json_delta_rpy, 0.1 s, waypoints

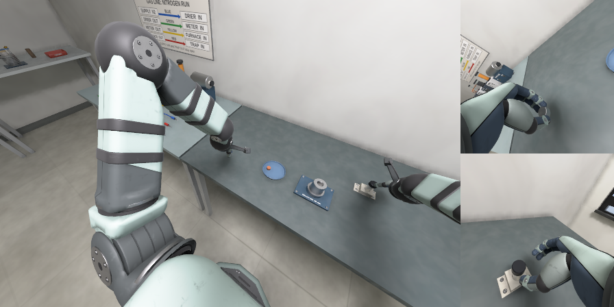R 695 -255 97, 43 29 -85, 54 -84 -1, 42, tips 13 12 104, 20 66 105, 6 66 105, -8 34 55. L 481 311 112, 4 -1 -100, -84 -54 -2, 13, tips 12 -24 104, 21 -49 106, 5 -51 105, -9 -36 47. Camera 119 46 611, 54 39 -75, 58 -81 0

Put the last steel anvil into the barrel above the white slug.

{"right": {"position": {"x": 0.2, "y": 0.2, "z": 0.2}, "rotation": {"roll": 0.1, "pitch": 0.0, "yaw": 0.0}, "thumb": {"thumb_x": 0.1, "thumb_y": -0.3, "thumb_z": 0.0}, "index": {"index_x": 0.0, "index_y": 0.1, "index_z": 0.0}, "middle": {"middle_x": 0.0, "middle_y": 0.1, "middle_z": 0.0}, "ring": {"ring_x": 0.0, "ring_y": 0.1, "ring_z": -0.3}}, "left": {"position": {"x": 26.9, "y": -89.4, "z": 5.9}, "rotation": {"roll": -0.2, "pitch": -0.2, "yaw": -20.3}, "grip": 0.00, "thumb": {"thumb_x": 3.0, "thumb_y": -11.0, "thumb_z": -2.0}, "index": {"index_x": -1.7, "index_y": 6.6, "index_z": -2.1}, "middle": {"middle_x": -0.3, "middle_y": 3.6, "middle_z": -1.1}, "ring": {"ring_x": 0.0, "ring_y": 0.0, "ring_z": -0.1}}}
